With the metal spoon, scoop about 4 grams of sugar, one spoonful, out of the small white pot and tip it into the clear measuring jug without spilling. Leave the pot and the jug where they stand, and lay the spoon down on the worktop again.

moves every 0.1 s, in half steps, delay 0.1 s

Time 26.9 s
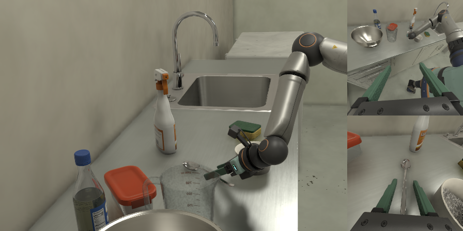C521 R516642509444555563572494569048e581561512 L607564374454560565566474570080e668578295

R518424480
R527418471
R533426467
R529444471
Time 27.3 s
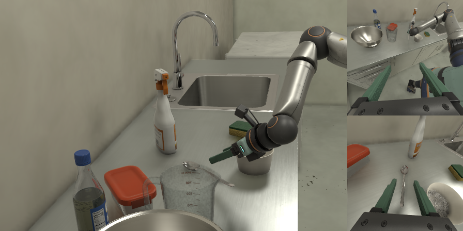C521 R520627504444555562572495569048e587559518 L607564374454560565566474570080e668578295

R522464480
R511484491
hold
hold
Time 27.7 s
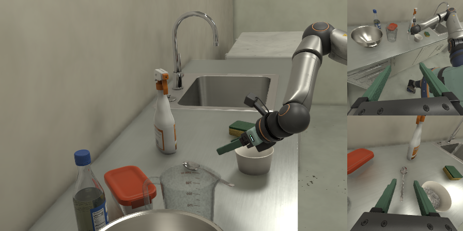C521 R524620501444555563572494569048e589556519 L607564374454560565566474570080e668578295

hold
hold
hold
hold
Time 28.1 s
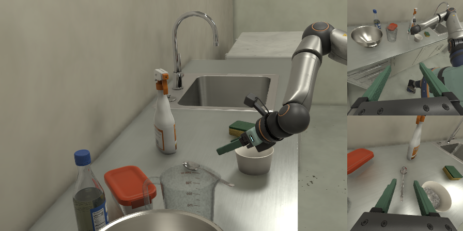C521 R524620501445555563572494569048e589556519 L607564374454560565566474570080e668578295

hold
hold
hold
hold
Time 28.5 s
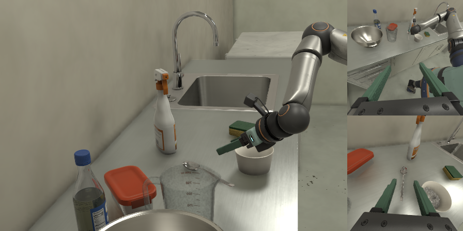C521 R524620501445555563572494569048e589556519 L607564374454560565566474570080e668578295

done
